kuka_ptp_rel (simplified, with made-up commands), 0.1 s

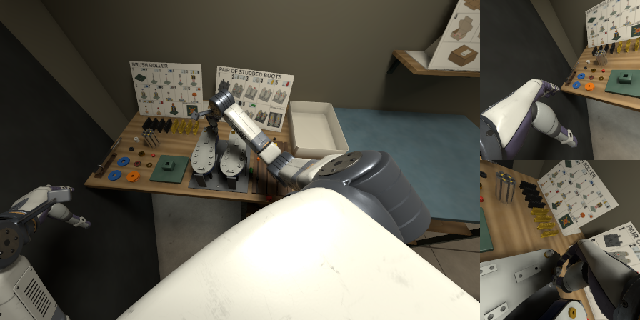R joints 28 23 -9 93 16 -83 16, 628 -313 135, -2 -2 -100, 99 -13 -2, 11, tips 15 28 125, 15 66 126, 6 43 72, -10 41 65, -22 40 59. L joints 19 18 -10 135 12 -102 28, 496 197 253, 18 -9 -98, -98 -8 -18, 96, tips 15 12 123, 21 -106 124, 4 -106 125, -13 -107 122, -28 -104 102. Torso joints 818. Base. Head -40 54. Camera 106 -46 671, 45 -37 -81, -64 -77 0

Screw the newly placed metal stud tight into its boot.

R: PTP_REL {A1 1.07, A2 2.01, A3 -0.29, A4 -2.64, A5 8.91, A6 1.34, A7 -11.19}
R: GRIP(11.0)
R: SET_little({little_x 0.9, little_y -1.0, little_z 0.7})
L: PTP_REL {A1 -0.04, A2 0.03, A3 0.09, A4 -0.01, A5 0.08, A6 0.05, A7 -0.03}
